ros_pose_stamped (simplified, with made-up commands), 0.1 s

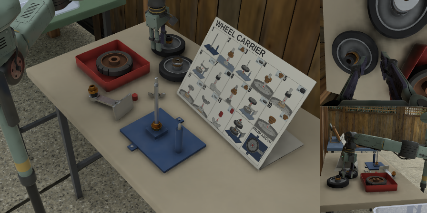R 779 -234 61, 10 -1 -99, -99 10 -10, 35. Base. Camera -391 -926 915, 65 38 -66, 51 -86 0
pose: {position: {x: 0.7792, y: -0.2341, z: 0.0614}, orientation: {x: -0.672, y: 0.739, z: -0.037, w: 0.035}}
gripper: {position: 0.0348}
base: {forward: 0.0000, left: 0.0000, turn_left: 0.000}

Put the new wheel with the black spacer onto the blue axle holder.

pose: {position: {x: 0.7785, y: -0.2345, z: 0.0429}, orientation: {x: -0.671, y: 0.739, z: -0.037, w: 0.034}}
base: {forward: -0.0001, left: 0.0001, turn_left: 0.000}
